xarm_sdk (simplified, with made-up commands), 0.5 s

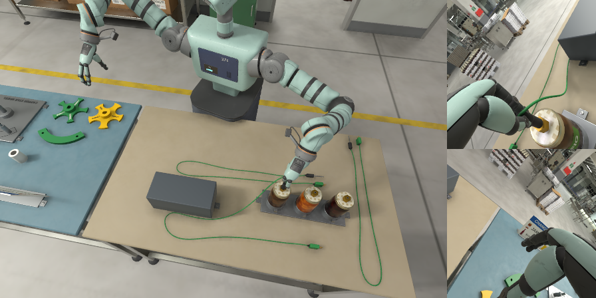R 417 -361 317, 0 0 -100, 100 0 0, 81, tips 13 -10 103, 18 89 104, 3 90 105. L 469 434 198, 1 0 -100, -100 10 -1, 0, tips 10 -35 104, 17 -36 103, 3 -37 103. Base. Camera 866 378 916, -50 -22 -84, -43 90 1
right.set_servo_cartesian([417.0, -360.7, 317.0, 179.8, -0.1, 89.9])
right.set_gripper_position(850)
right.move_thumb(12.6, -10.3, 103.3)
right.move_index(17.8, 89.0, 104.3)
right.move_middle(3.4, 89.6, 105.3)
left.set_servo_cartesian([469.3, 434.3, 197.5, -179.7, 0.0, -95.7])
left.set_gripper_position(0)
left.move_thumb(9.7, -34.8, 103.9)
left.move_index(16.7, -35.6, 103.1)
left.move_middle(3.4, -37.0, 103.2)
base.move(0.0, 0.0, 0.0)

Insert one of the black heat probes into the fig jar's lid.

right.set_servo_cartesian([419.8, -359.2, 316.6, 179.9, -0.1, 89.9])
left.set_servo_cartesian([472.3, 435.7, 211.9, -180.0, 0.0, -95.7])
left.set_gripper_position(32)
left.move_thumb(12.9, -26.6, 104.0)
left.move_index(17.6, -51.2, 106.1)
left.move_middle(2.7, -54.0, 105.8)
base.move(0.0, 0.1, 0.0)
